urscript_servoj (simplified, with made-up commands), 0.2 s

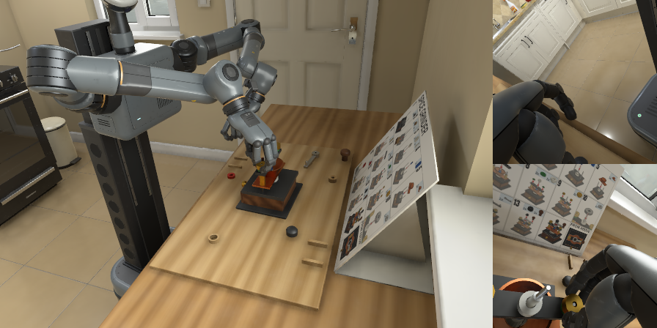R joints 112 66 -105 117 72 -69 97, 608 -130 151, -1 0 -100, 95 -32 -1, 17, tips 14 31 122, 25 64 124, 6 64 124, -13 40 62. L joints 65 86 -62 136 123 -59 -54, 379 119 51, 0 1 -100, 33 94 1, 30, tips 17 -15 108, 27 -78 109, 6 -44 74, -13 -40 66. Torso joints 583. Base. Camera 1003 -779 610, -48 71 -52, 85 53 -7
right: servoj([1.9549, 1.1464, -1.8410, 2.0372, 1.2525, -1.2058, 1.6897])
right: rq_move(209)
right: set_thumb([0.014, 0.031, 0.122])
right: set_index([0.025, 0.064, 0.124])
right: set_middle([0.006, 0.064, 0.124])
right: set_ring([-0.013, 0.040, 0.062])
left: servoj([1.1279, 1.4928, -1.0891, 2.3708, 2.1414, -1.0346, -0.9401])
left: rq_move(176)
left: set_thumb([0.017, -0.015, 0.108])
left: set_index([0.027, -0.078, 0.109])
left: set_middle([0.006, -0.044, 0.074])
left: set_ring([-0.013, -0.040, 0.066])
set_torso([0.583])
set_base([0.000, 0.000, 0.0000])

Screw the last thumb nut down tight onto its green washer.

right: servoj([1.9713, 1.0085, -1.8276, 1.9366, 1.3644, -1.4501, 2.0259])
right: rq_move(249)
right: set_thumb([0.021, 0.061, 0.109])
right: set_index([0.024, 0.048, 0.118])
right: set_middle([0.006, 0.048, 0.117])
right: set_ring([-0.013, 0.040, 0.060])
left: servoj([1.1298, 1.4920, -1.0887, 2.3731, 2.1398, -1.0342, -0.9355])
left: rq_move(175)
left: set_thumb([0.017, -0.014, 0.108])
left: set_middle([0.006, -0.044, 0.075])
set_base([0.000, 0.000, -0.0005])
